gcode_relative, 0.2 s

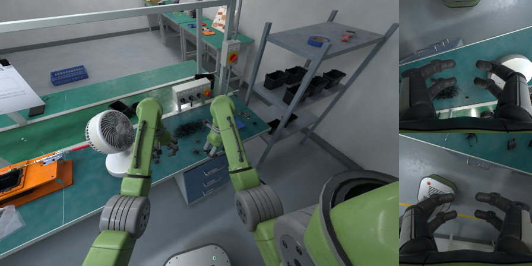R 484 -196 952, 0 0 -100, 49 -87 0, 33, tips 18 -25 131, 18 24 131, -18 24 131, -18 -24 130. L 529 37 951, 0 -1 -100, 6 100 -1, 33, tips 18 24 131, 18 -24 131, -18 -24 130, -18 24 131. Base. Head -14 49. Camera 109 -19 1541, 64 -16 -75, -25 -97 0

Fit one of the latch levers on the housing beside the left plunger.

T1 G91 G1 X-0.4 Y0.9 Z0.4 A0.0 B0.0 C0.0 S33.5
T2 G91 G1 X-0.4 Y0.8 Z0.2 A0.0 B0.0 C0.0 S32.4
M100 (base) 34.5 -47.5 -1.7
